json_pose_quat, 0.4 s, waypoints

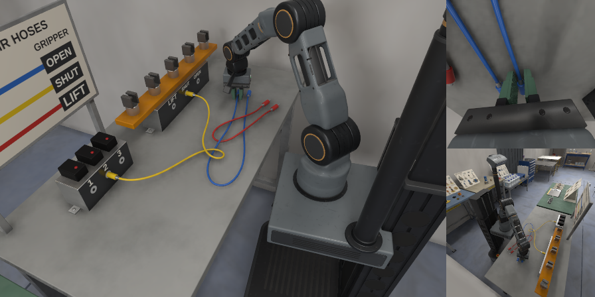R 396 -316 864, 0 -8 -100, 99 11 0, 16. Base. Camera 122 696 1551, 24 -70 -68, -96 -29 -4
{"arm": {"position": [0.396, -0.316, 0.864], "rotation": [0.027, 0.668, 0.743, -0.027], "gripper": 0.016}, "base": [0.000, 0.000, 0.000]}

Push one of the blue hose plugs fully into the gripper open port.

{"arm": {"position": [0.398, -0.316, 0.875], "rotation": [0.028, 0.659, 0.752, -0.027], "gripper": 0.000}}
